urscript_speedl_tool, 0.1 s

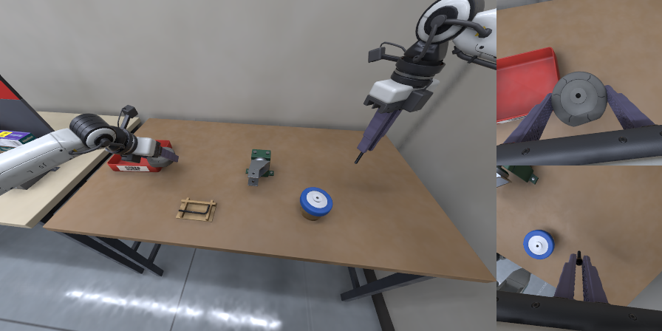R 318 292 354, 0 100 0, 93 0 36, 12. L -318 430 457, 8 82 56, 99 0 -13, 93. Base. Head 0 46. Camera 520, 0 72 69, 100 0 0

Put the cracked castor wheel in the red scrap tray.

speedl(in_tool([0.000, 0.000, 0.000, 0.00, 0.00, 0.00]), a=5) # right
rq_move(240) # right
speedl(in_tool([0.079, -0.212, 0.063, 0.13, -0.03, -0.07]), a=5) # left
rq_move(90) # left
set_base([0.000, 0.000, 0.00])
set_head([0.00, 0.00])
